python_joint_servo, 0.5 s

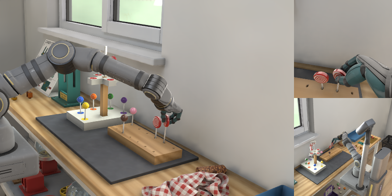R joints 7 55 -48 68 89 68 -42, 608 -201 132, 12 55 -83, 96 -28 -5, 8, tips 13 28 105, 18 49 105, 4 48 106. Torso joints 456. Base. Camera -175 -1154 546, 56 78 -26, 82 -57 5
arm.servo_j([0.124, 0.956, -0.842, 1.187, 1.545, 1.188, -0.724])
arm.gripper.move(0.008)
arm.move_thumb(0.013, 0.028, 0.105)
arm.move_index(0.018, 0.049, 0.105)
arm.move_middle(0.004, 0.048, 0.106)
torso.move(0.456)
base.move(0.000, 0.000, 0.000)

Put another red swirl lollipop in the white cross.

arm.servo_j([-0.080, 0.696, -0.981, 1.332, 1.410, 1.248, -0.604])
arm.gripper.move(0.000)
arm.move_thumb(0.013, 0.033, 0.103)
arm.move_index(0.018, 0.047, 0.105)
arm.move_middle(0.004, 0.045, 0.105)
